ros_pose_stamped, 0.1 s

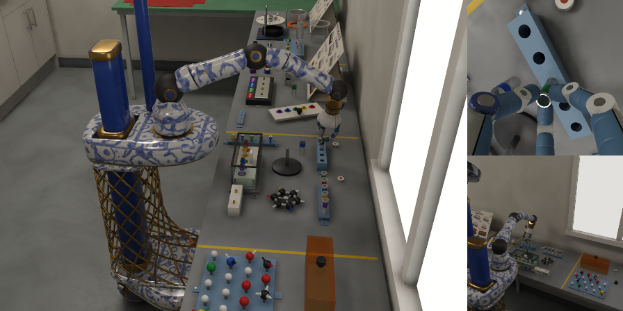R 643 116 95, -14 22 -97, 49 -83 -26, 11, tips 0 -15 146, 12 6 146, -11 7 147. Base. Camera 520 -1665 1173, -11 83 -55, 99 12 -1
pose: {position: {x: 0.6434, y: 0.1158, z: 0.0955}, orientation: {x: -0.956, y: -0.261, z: 0.037, w: 0.126}}
gripper: {position: 0.0113}
thumb: {thumb_x: 0.0000, thumb_y: -0.0145, thumb_z: 0.1464}
index: {index_x: 0.0117, index_y: 0.0061, index_z: 0.1465}
middle: {middle_x: -0.0113, middle_y: 0.0067, middle_z: 0.1472}
base: {forward: 0.0000, left: 0.0000, turn_left: 0.000}

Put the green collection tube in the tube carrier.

pose: {position: {x: 0.6436, y: 0.1159, z: 0.1022}, orientation: {x: -0.956, y: -0.261, z: 0.037, w: 0.126}}
gripper: {position: 0.0000}
thumb: {thumb_x: 0.0000, thumb_y: -0.0037, thumb_z: 0.1415}
index: {index_x: -0.0020, index_y: -0.0015, index_z: 0.1391}
middle: {middle_x: 0.0028, middle_y: -0.0020, middle_z: 0.1387}
base: {forward: 0.0001, left: 0.0001, turn_left: 0.000}
